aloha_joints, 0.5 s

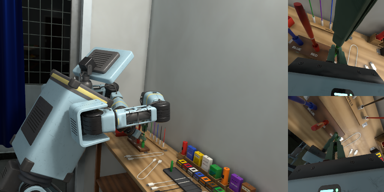R joints 127 17 -93 89 -83 89 -165, 517 -35 140, 0 1 -100, 84 -55 0, 9. L joints 127 -1 -117 109 39 -89 124, 518 -35 77, 82 4 -56, 5 -100 -1, 9. Torso joints 377. Base. Camera -399 -1254 678, 58 79 -21, 82 -57 9
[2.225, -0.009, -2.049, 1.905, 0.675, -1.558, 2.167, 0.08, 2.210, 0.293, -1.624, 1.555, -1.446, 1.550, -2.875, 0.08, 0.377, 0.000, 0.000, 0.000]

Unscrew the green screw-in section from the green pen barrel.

[2.224, -0.015, -2.054, 1.898, 0.678, -1.560, 2.160, 0.20, 2.309, 0.382, -1.583, 1.634, -1.351, 1.626, -2.826, 0.00, 0.378, 0.000, 0.000, 0.000]
